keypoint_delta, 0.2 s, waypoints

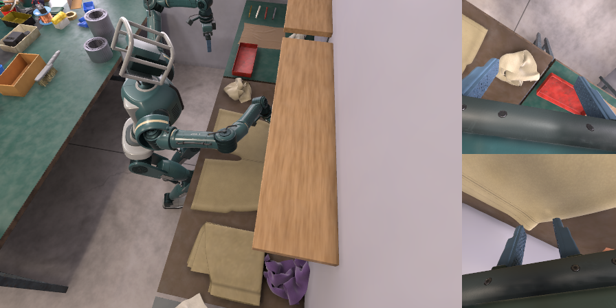R 252 1073 821, 55 83 -10, -43 38 82, 40. L -121 831 1209, 0 100 0, -16 0 99, 110. Base. Camera 1929, 0 85 53, 100 0 0

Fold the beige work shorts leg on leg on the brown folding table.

R517507495494501494509494504 L500500500 B500500500
